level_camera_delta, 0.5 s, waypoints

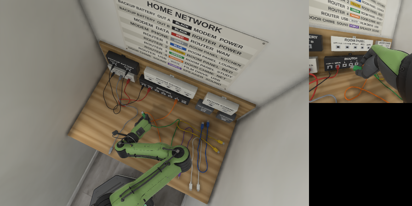R -60 1105 281, 11 73 68, 80 -47 38, 4, tips 17 33 124, 16 58 126, 7 45 62, -11 44 55. Base. Camera 2063, -1 95 31, 100 1 0

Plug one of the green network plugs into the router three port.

R587528551526560536496t502519493i503482492m500500501r500499500 B500500500
